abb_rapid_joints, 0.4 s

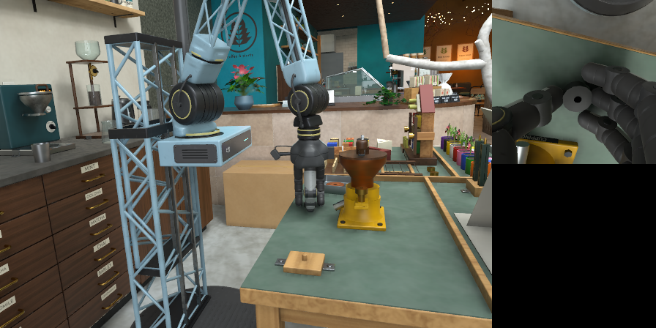R joints 23 24 2 141 4 16 -124, 433 -139 24, -1 4 -100, -14 99 4, 27, tips 0 -23 174, 30 16 175, 0 28 178, -30 16 175. Torso joints 479. Camera 544 -1109 349, -28 94 -21, 96 27 -6
MoveAbsJ [23.2,24.5,1.6,141.0,4.3,15.9,-123.7], vmax, fine, tool0;
g_MoveTo 27.3;
Set_thumb [0.0,-22.6,173.6];
Set_index [30.3,16.4,175.3];
Set_middle [0.0,27.9,178.5];
Set_ring [-30.3,16.4,175.3];
Set_torso [479.3];

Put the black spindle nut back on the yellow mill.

MoveAbsJ [24.2,18.1,2.6,140.3,3.0,22.8,-125.3], vmax, fine, tool0;
g_MoveTo 12.1;
Set_thumb [0.0,-10.0,169.1];
Set_index [30.3,12.7,174.9];
Set_middle [0.0,8.5,173.2];
Set_ring [-30.3,12.9,175.1];
